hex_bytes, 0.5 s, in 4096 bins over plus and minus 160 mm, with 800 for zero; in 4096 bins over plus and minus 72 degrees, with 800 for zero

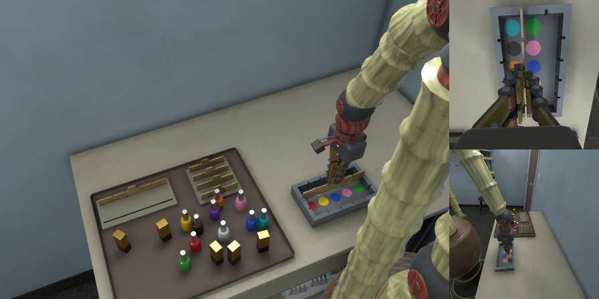R 274 925 684, 1 100 2, 38 1 -93, 2. Base. Camera 1011, -3 76 65, 100 3 0

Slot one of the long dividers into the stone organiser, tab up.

7FB8008BC7FD7F1802FF0800800800
